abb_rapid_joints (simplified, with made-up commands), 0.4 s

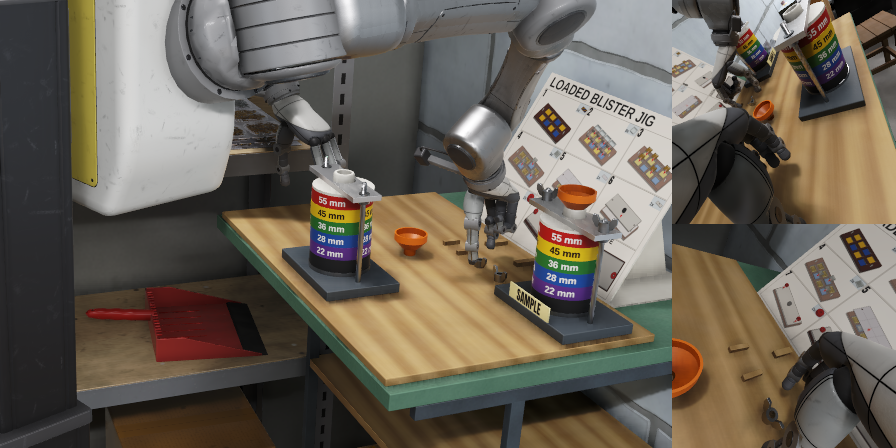R joints 91 27 -120 68 -115 27 -102, 726 -56 45, 0 1 -100, 98 20 0, 39, tips 12 11 134, 16 87 135, 7 47 80, -11 43 71. L joints 44 56 -48 93 97 -63 -51, 634 264 85, 1 0 -100, -13 99 0, 64, tips 12 -11 134, 25 -91 136, 7 -91 135, -11 -92 131. Torso joints 821. Base. Camera -668 -1013 685, 69 63 -34, 69 -72 6
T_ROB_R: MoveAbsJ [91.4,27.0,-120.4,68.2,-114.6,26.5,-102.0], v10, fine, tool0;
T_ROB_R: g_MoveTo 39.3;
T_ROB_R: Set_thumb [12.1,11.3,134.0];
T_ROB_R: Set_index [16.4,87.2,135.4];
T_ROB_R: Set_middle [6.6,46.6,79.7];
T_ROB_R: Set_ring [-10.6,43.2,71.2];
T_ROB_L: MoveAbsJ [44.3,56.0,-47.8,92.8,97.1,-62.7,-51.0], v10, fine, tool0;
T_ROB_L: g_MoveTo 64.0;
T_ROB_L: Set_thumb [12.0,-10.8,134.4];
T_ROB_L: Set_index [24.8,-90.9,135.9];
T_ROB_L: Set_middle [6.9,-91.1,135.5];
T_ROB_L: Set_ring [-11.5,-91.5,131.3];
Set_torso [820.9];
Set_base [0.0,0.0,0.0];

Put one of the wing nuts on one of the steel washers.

T_ROB_R: MoveAbsJ [89.8,26.1,-120.3,66.7,-116.0,26.1,-101.3], v40, fine, tool0;
T_ROB_R: g_MoveTo 19.1;
T_ROB_R: Set_thumb [14.2,25.2,134.0];
T_ROB_R: Set_index [16.4,73.2,135.4];
T_ROB_R: Set_middle [6.5,46.6,79.8];
T_ROB_R: Set_ring [-10.6,43.2,70.6];
T_ROB_L: g_MoveTo 64.3;
T_ROB_L: Set_thumb [12.4,-10.5,134.4];
T_ROB_L: Set_index [24.7,-91.1,135.9];
T_ROB_L: Set_middle [6.9,-91.3,135.5];
T_ROB_L: Set_ring [-11.4,-92.1,131.2];
Set_base [-0.1,-0.1,0.0];
